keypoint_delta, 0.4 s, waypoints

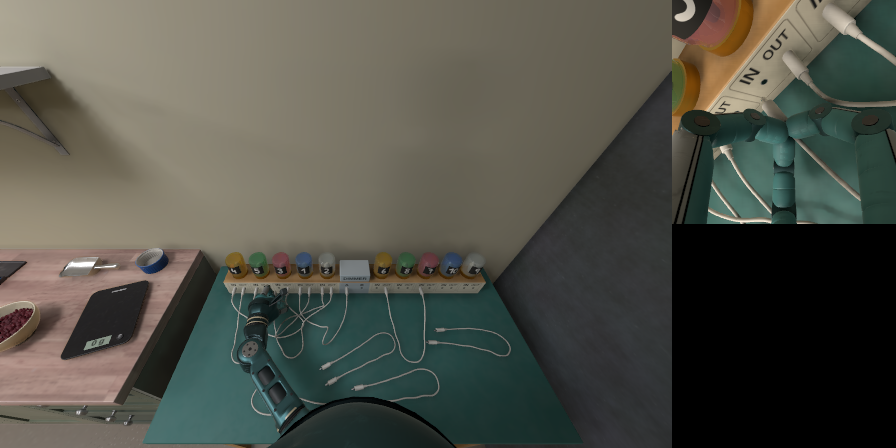R -219 753 416, 5 69 72, 23 70 -68, 1, tips 0 -5 135, 9 5 138, -9 5 138. Base. Head 17 43. Camera 801, 0 68 73, 100 0 0

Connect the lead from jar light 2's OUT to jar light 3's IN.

R497506507509498500511507489t500513490i479488479m522487478 E499500
